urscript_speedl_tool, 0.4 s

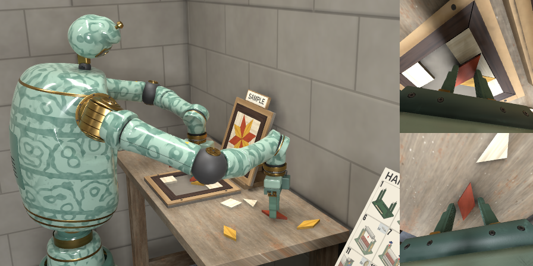R 205 691 1415, 0 100 0, 29 0 96, 48. L -26 675 1692, 1 100 0, 93 -1 -37, 34. Base. Camera 1512, -1 30 96, 100 3 0

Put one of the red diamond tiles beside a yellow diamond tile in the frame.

speedl(in_tool([-0.001, 0.000, 0.007, 0.00, 0.00, 0.00]), a=5) # right
rq_move(144) # right
speedl(in_tool([0.009, 0.006, 0.013, 0.00, 0.00, 0.00]), a=5) # left
rq_move(255) # left
set_base([0.000, 0.000, 0.000])
